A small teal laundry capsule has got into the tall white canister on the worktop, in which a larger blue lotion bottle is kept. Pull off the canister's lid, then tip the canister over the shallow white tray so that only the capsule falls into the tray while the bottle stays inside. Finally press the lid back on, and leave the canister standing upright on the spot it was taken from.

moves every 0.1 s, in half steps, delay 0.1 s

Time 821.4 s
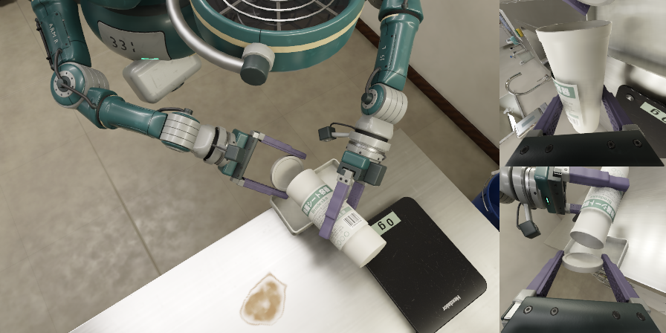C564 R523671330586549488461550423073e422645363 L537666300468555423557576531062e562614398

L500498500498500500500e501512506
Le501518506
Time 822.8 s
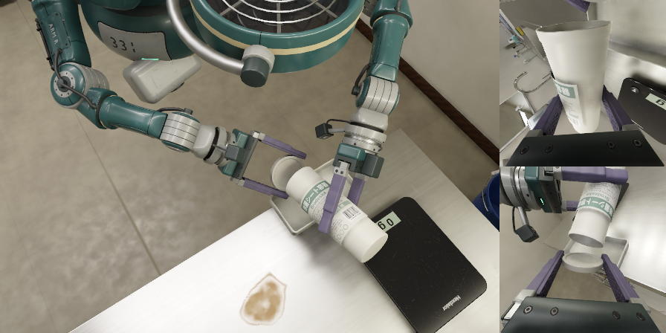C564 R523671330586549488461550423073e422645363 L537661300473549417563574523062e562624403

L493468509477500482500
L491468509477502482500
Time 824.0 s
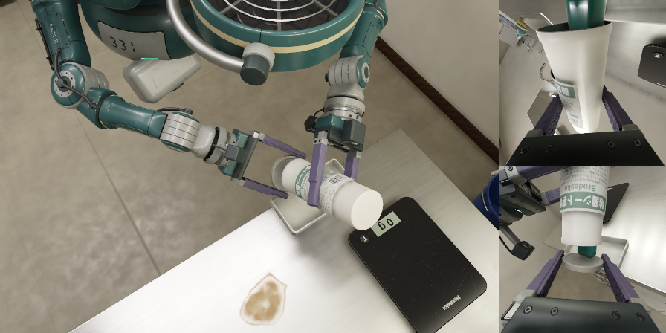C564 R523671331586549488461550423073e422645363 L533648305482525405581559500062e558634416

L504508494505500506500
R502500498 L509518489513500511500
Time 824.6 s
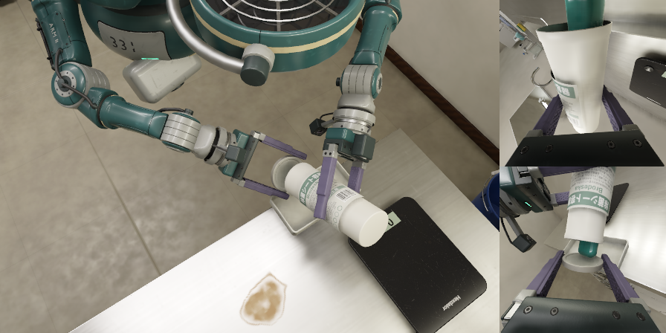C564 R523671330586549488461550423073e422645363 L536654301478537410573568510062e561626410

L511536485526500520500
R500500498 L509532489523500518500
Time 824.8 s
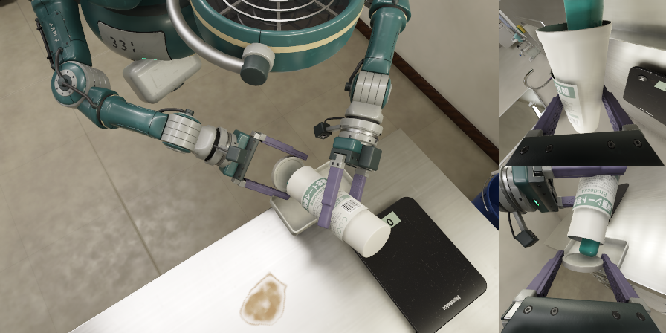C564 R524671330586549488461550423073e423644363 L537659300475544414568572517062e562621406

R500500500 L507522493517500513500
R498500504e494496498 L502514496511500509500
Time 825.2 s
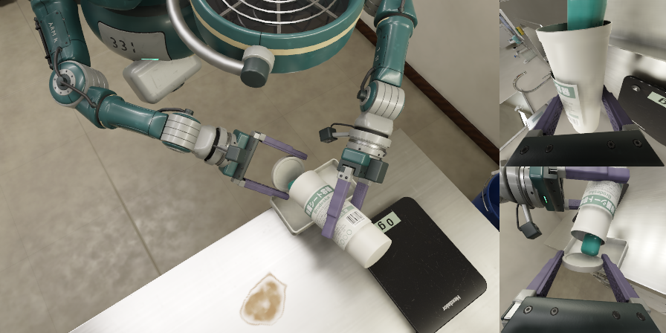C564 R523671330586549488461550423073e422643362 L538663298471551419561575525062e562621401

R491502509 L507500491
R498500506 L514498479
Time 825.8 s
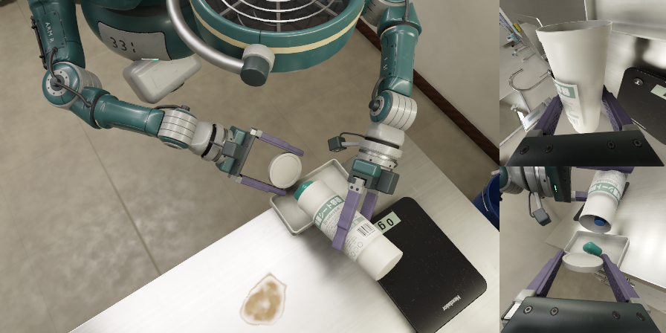C564 R522671332586549488461550423073e419643362 L542663292471551419561575525062e563623396

hold
hold
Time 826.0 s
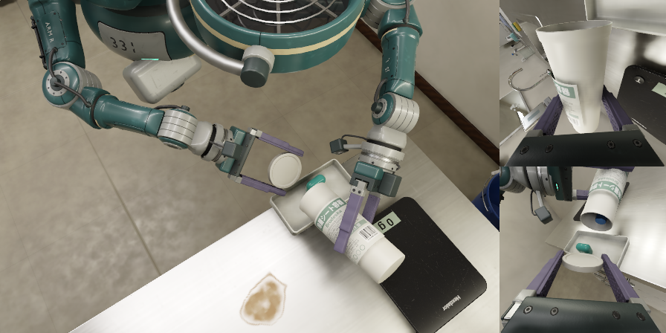C564 R522671332586549488461550423073e419643362 L543663292471551419561575525062e563623395

hold
hold
R500490500 L502502500507500507500
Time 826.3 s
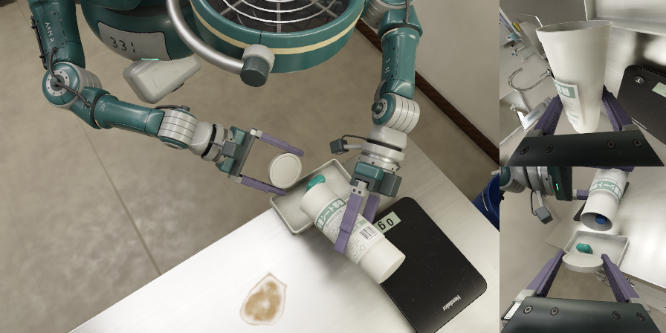C564 R522671332586549488461550423073e419643362 L542663292471551419561575525062e563623395

R496480500 L500504500515500513500
R480470498492502497500 L484504499522498520500
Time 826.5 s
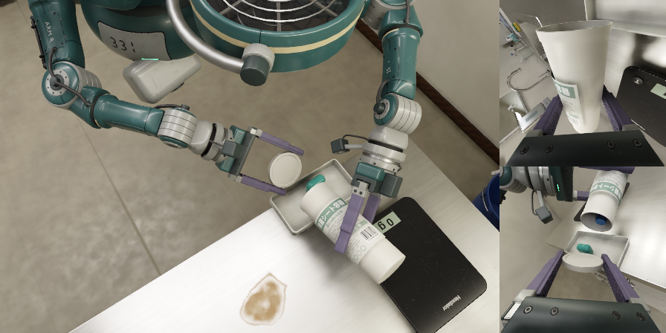C564 R522670332586549488461550423073e419643362 L543663292469553421559576528062e563623395

R462462501487506493500 L468506501524494526500
R452454500483508491500 L459506505526492530500
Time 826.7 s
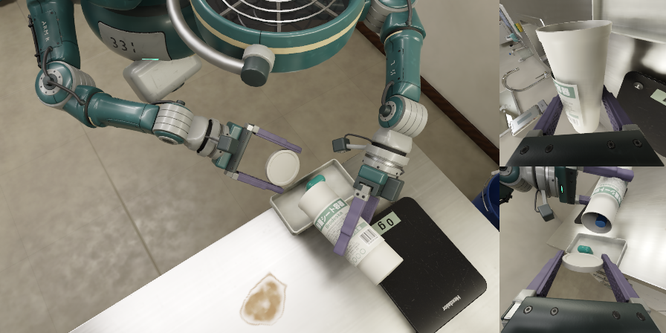C564 R518665332587547484460547421073e413642360 L540664292465557426550578537062e562623392

R454444496483506491500 L457500506526494530500
R459430489481506490500 L459488505526494530500
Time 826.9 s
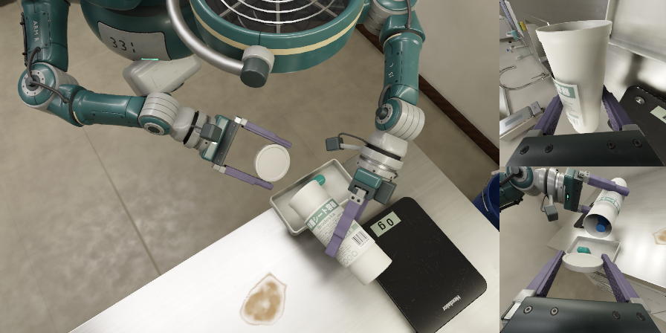C564 R514662332588544480460545420073e410642360 L536664293462559429543579543062e562623391

R463422485481506490500 L460482503526494530500
R467420481483506493500 L460478503526494530500
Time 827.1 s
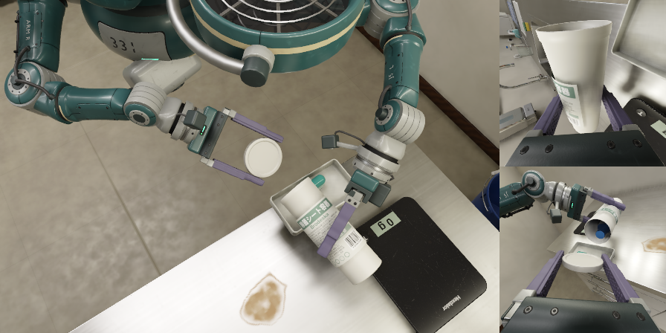C564 R509652330589538474459539418073e403640359 L531663293456562435531579554062e562622388

R474420476483506493500 L460476501526494530500
R476422470481508490500 L460478501526492530500
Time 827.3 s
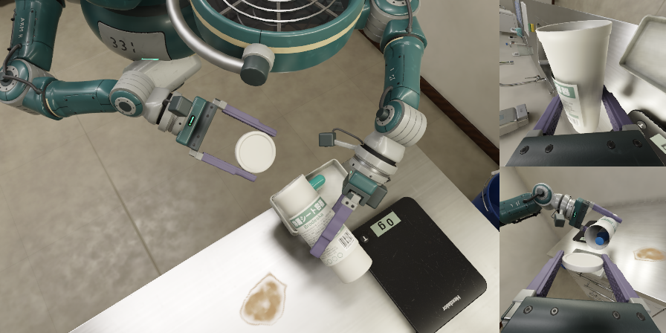C564 R506644328589534470458535416073e400638358 L527660293450562440521576561062e562622385

R481424466481508490500 L462480501526492530500
R485430465481508490500 L462482499526494530500
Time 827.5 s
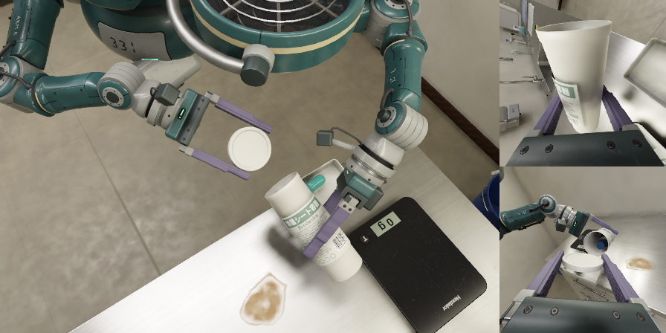C564 R504638325589530466457532415073e399637358 L524659294447562443514573567062e561622384

R489432461481508490500e494472496 L462482499526494530500
R494440457483508491500e500476496 L462484497526494530500
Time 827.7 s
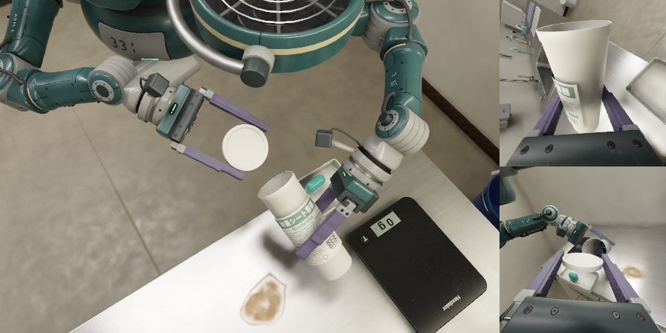C564 R503631322589525462456528414073e399635358 L520657293441561448505567574062e561622381

R496448453483506493500 L462488497526492530500
R500458452481506490500 L462492497526494528500
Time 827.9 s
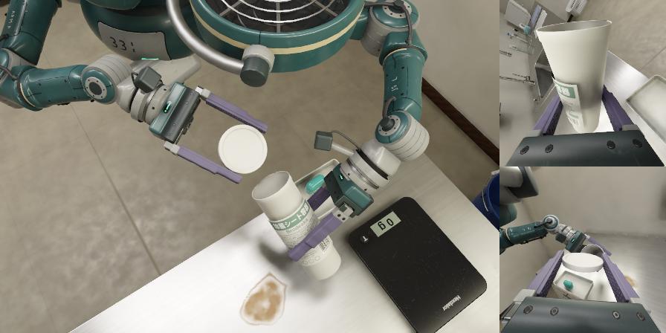C564 R502625317589520459455524414073e398632357 L516655293435559452496560580062e560622378

R504466450481508490500 L462494497526494528500
R506478448481508490500 L464496495526492530500
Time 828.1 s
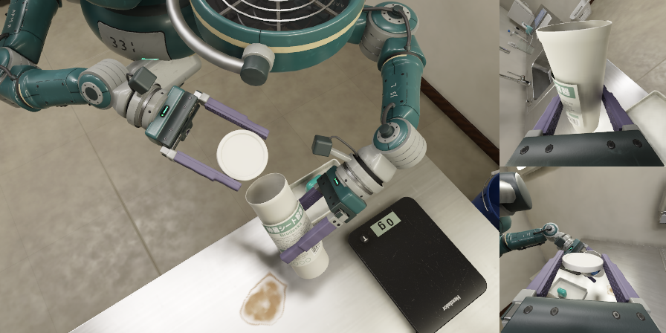C564 R503620311588513455453518414073e401631357 L511655293429556457486549586062e559623374

R506488448481508490500 L466500495526492530500
R506502448481508490500 L464508495526492530500
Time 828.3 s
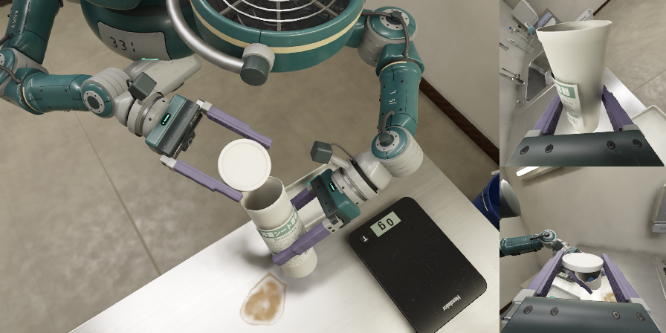C564 R503618306587507452451514414073e403631357 L507655292425552459479539590062e558623372

R508514451483508493500 L466514493526494530500
R508530452483508493500 L466522493526494528500
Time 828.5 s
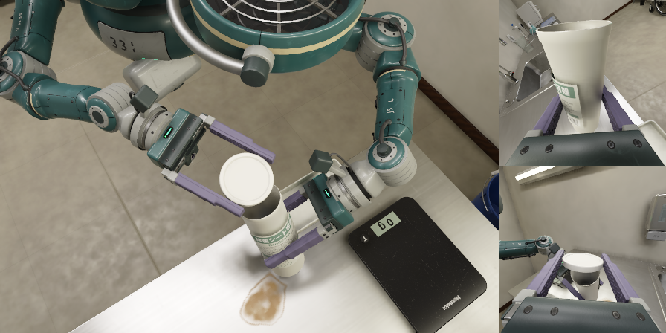C564 R504619302587502450450511414073e404632357 L505656292421548461474531592062e557624371

R508542454483508493500 L468530493524494528500
R505546464485506493500 L472534494520494524500
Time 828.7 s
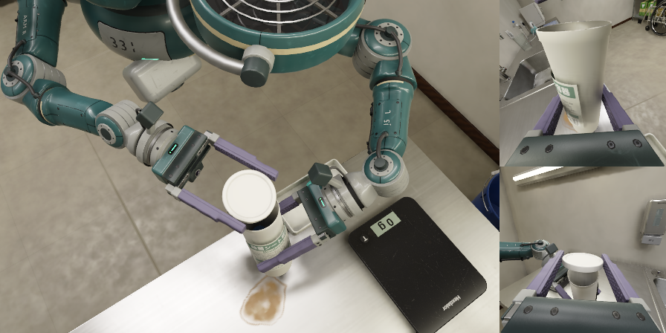C564 R505624296585495447447506415073e409637358 L500659291416542465469517594062e555626367

R502544472488504495500 L480534494516494519500
R500542478492504495500 L484532495513496513500
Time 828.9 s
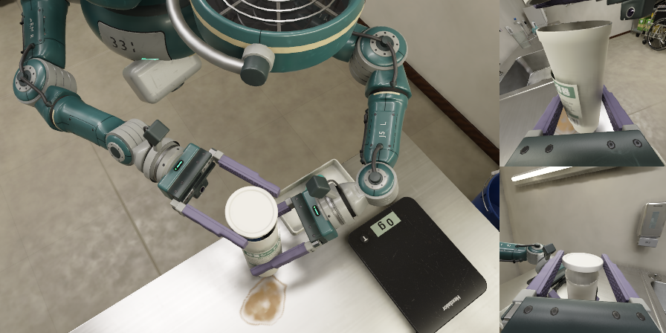C564 R505628293584491446446503416073e411639359 L498662290414538465466509594062e554628365

R501540482494504496500 L486532497509496511500
R501536486494504498500 L488528497507498509500
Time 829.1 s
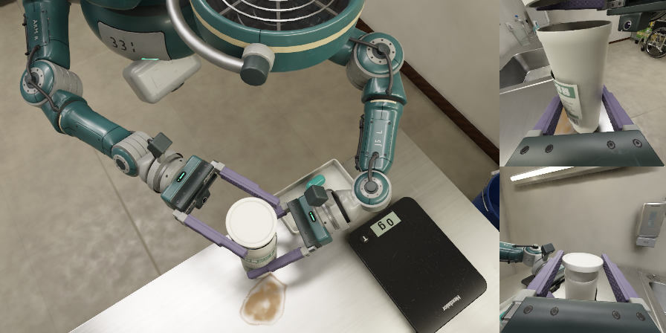C564 R505631291583489446446502416073e412640359 L497665290413536466465505594062e554629364

R501530490494502500500 L492526497507498509500
R501518492 L496516498
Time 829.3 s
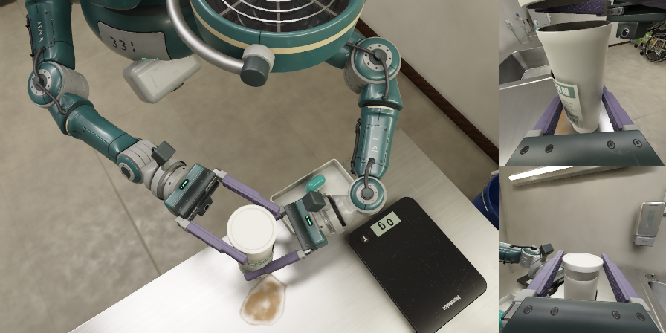C564 R505636290582487445444500417073e415642360 L496669290412534466464500593062e552631363

R500506498
hold
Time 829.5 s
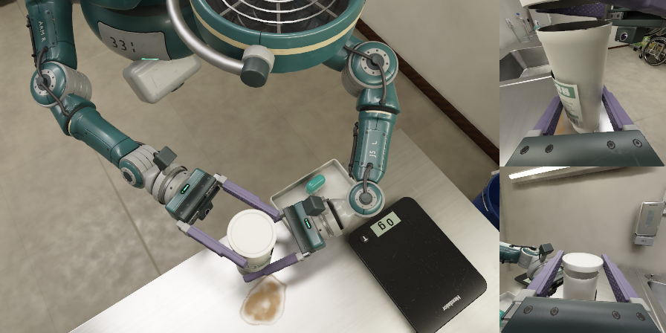C564 R506636290582487445445500417073e415642360 L495669290412533466464499593062e552631362

hold
hold
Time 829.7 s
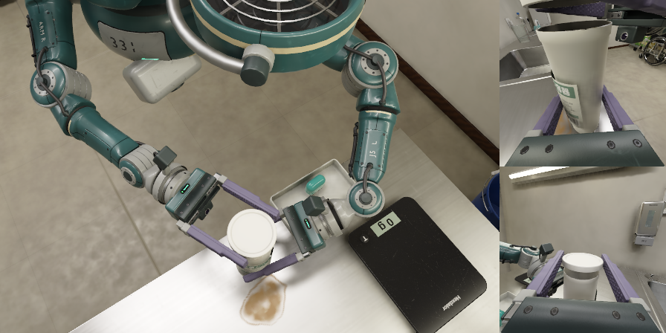C564 R506636290582487445445500417073e415642360 L495669290412533466464499593062e552631362

R502510498498500498500
R502520498
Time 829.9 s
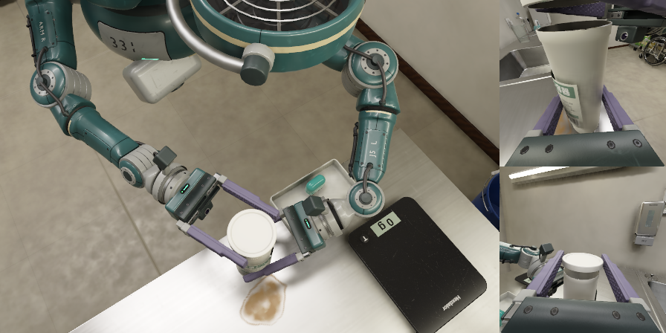C564 R505636290582486445445500417073e415642360 L495669290412533466464499593062e552631362

R502522500498502498500
R500518500
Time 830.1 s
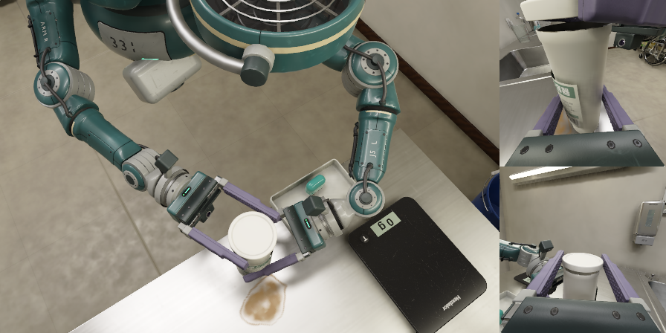C564 R506639289582485445444500417073e417643361 L495669290412533466464499593062e552631362

R500514500
R500514500
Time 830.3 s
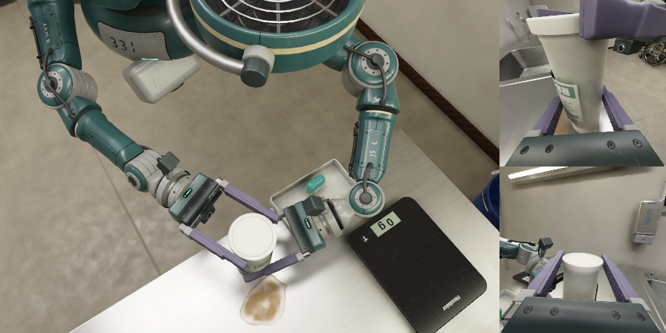C564 R506640289582485444444500417073e417644361 L496669289412533466464499593062e552631362

R500514500
R500518500
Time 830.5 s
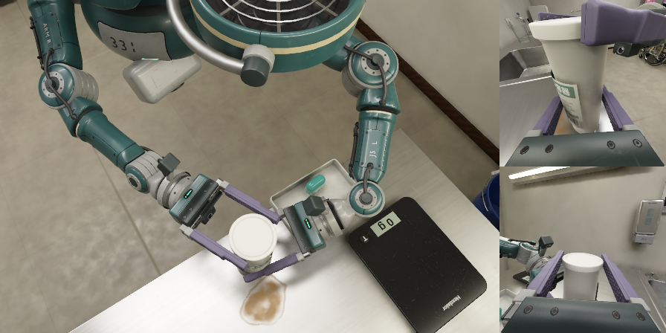C564 R506641289582484445444500417073e418644362 L496669289412533466464499593062e552632362

hold
R498518500502500502500
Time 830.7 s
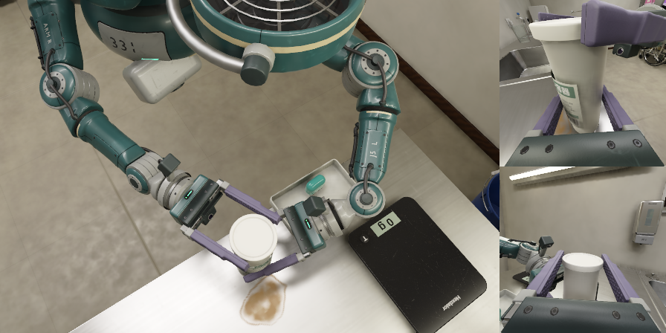C564 R506641289582483445444500417073e418644362 L496669289412533466464499593062e552632362

hold
hold
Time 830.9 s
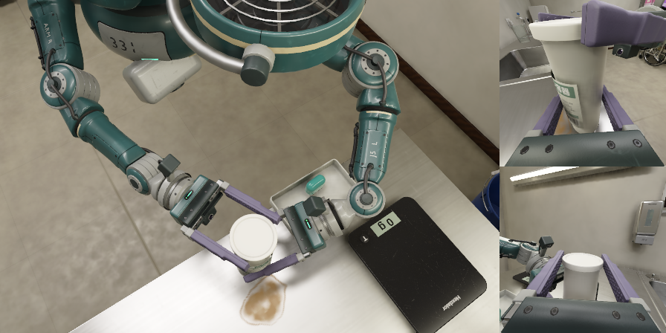C564 R506641289582483445444500417073e418644362 L496669289412533466464499593062e552632362

R498520502505500506500
R498524502505500508500
